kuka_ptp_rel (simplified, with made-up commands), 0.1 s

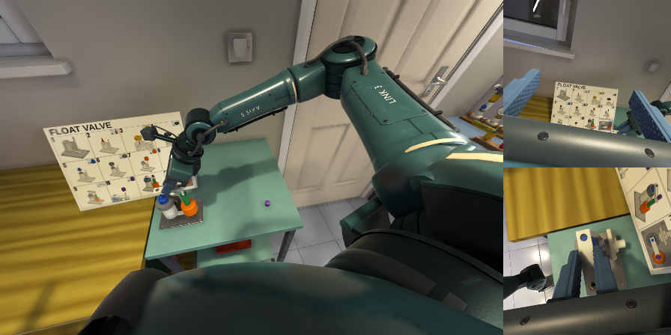R joints 102 31 -114 105 -84 34 0, 470 5 163, 19 56 -81, 95 -32 0, 16. L joints 29 66 58 131 -79 90 20, 285 355 565, 92 -39 -7, -39 -92 -1, 110. Torso joints 406. Base. Head -30 45. Camera 99 -41 536, 61 -35 -71, -50 -86 0

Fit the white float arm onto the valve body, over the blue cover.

R: PTP_REL {A1 -0.22, A2 -0.07, A3 -0.14, A4 -0.07, A5 -0.28, A6 -0.20, A7 0.09}
R: GRIP(9.2)
